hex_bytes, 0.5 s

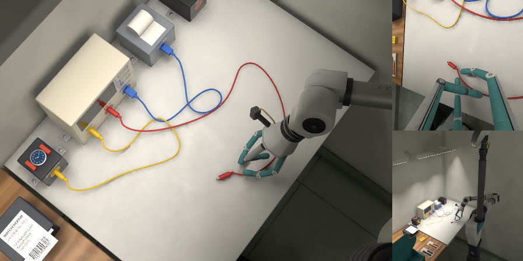R 108 1384 316, -46 87 -20, 79 50 34, 43, tips 0 54 154, 13 8 200, -13 7 200. Base. Camera 2263, 0 96 28, 100 0 0

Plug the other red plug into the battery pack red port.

80A79A8D1800800800C12800800800800800800800800800800800800
